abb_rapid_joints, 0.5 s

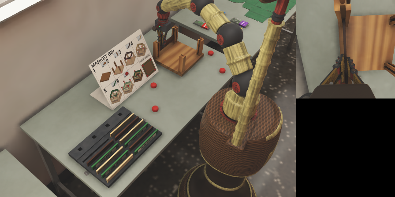R joints 31 47 22 57 0 54 67, 672 -389 915, -1 0 -100, -99 15 1, 7. Torso joints 290. Base. Camera -118 1140 2306, 34 -57 -75, -86 -50 0
MoveAbsJ [31.3,47.4,22.5,56.6,0.1,53.5,67.4], vmax, fine, tool0;
g_MoveTo 6.8;
Set_torso [289.9];
Set_base [0.0,0.0,0.0];

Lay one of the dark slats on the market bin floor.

MoveAbsJ [31.2,49.5,23.2,55.9,-0.1,51.4,67.6], vmax, fine, tool0;
g_MoveTo 19.9;
